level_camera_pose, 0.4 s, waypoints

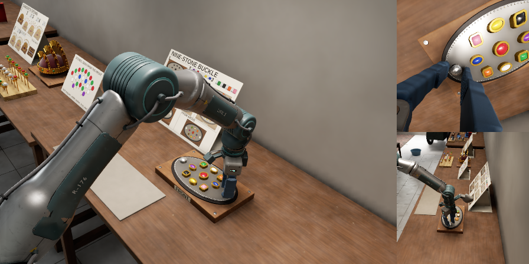R 141 724 833, 1 99 10, 0 -10 99, 30. Base. Camera 785, 4 54 84, 100 -7 0
R535681458501599510500490599030 B500500500

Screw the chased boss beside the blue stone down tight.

R533681457489599508423487562030
